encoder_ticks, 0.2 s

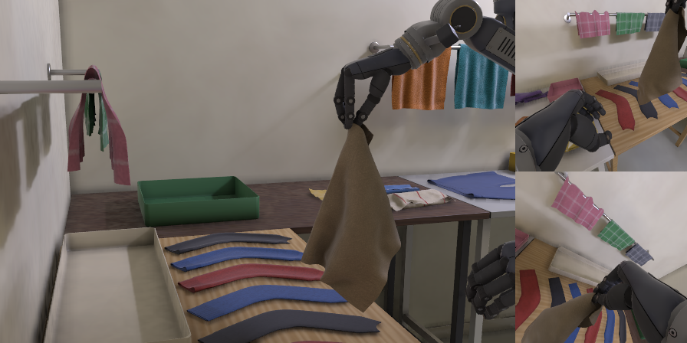R joints 104 -63 -118 97 -74 -67 9, 542 -43 368, 24 -12 -96, 92 -29 26, 0, tips 15 39 126, 22 51 126, 5 50 127, -13 47 122, -27 49 109. L joints 93 -1 -58 97 57 -77 -35, 445 221 156, 14 -59 -79, -97 9 -24, 32, tips 15 -23 124, 21 -70 125, 4 -70 125, -13 -71 121, -28 -73 110. Torso joints 674. Base. Camera 942 850 468, -25 -95 -19, -97 26 0
3227,1330,708,3154,1205,1289,2155,0,15,39,126,22,51,126,5,50,127,-13,47,122,-27,49,109,3105,2038,1386,3148,2698,1168,1644,32,15,-23,124,21,-70,125,4,-70,125,-13,-71,121,-28,-73,110,674,0,0,2048

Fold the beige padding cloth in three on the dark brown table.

3227,1330,708,3155,1205,1289,2155,0,17,62,118,20,41,122,5,42,123,-13,47,122,-27,49,109,3106,2038,1387,3148,2698,1167,1644,32,15,-23,124,21,-70,125,4,-71,125,-13,-71,121,-28,-73,110,674,0,0,2048
